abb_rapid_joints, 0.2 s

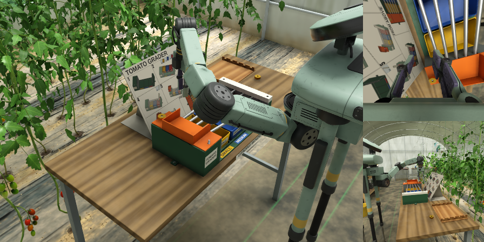R joints -65 116 72 100 61 102 66, 673 62 198, 0 1 -100, -95 31 0, 44. Torso joints 608. Base. Camera -114 1033 957, 51 -62 -59, -77 -64 0
MoveAbsJ [-64.6,116.3,72.1,99.7,61.1,101.6,65.9], vmax, fine, tool0;
g_MoveTo 43.7;
Set_torso [608.1];
Set_base [0.0,0.0,0.0];

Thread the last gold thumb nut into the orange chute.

MoveAbsJ [-59.4,115.7,72.0,101.1,60.9,100.8,48.5], vmax, fine, tool0;
Set_torso [607.2];
